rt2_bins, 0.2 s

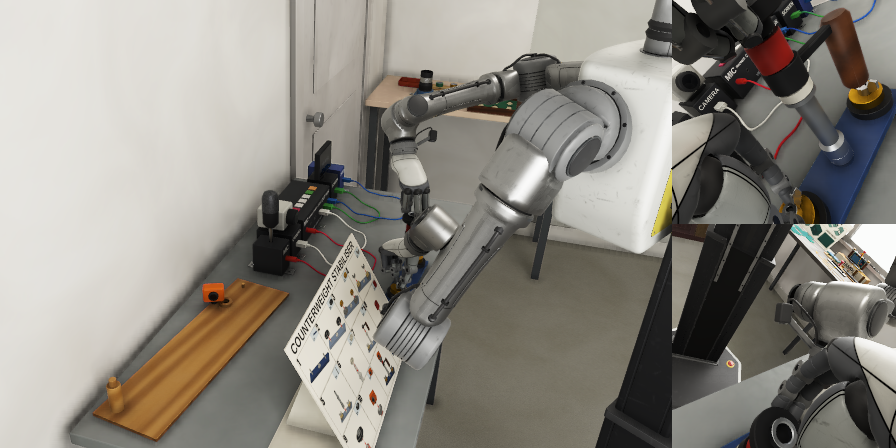R 518 -7 1010, 1 -1 -100, -88 48 -1, 44, tips 13 18 134, 25 78 135, 7 78 136, -11 43 69. L 486 62 871, 0 -1 -100, -100 6 0, 2, tips 16 -37 135, 20 -62 136, 7 -48 68, -11 -46 60. Base. Camera -338 1028 1703, 65 -59 -48, -66 -75 3

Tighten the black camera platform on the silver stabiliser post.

0 129 128 128 128 127 45 184 128 129 127 128 126 127 127 126 127 128 128 126 128 128 128 128 128 128 255 128 128 128 128 128 128 128 128 128 128 128 128 128 128 128
